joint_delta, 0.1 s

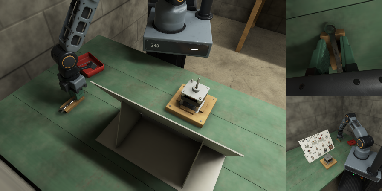R joints 42 57 87 0 36 -17, 442 -339 833, 1 0 -100, 42 91 0, 22. Torso joints 569. Base. Camera 967 16 1465, -66 -10 -74, -16 99 1

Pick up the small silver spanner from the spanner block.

R500509497500493500500 B500500500
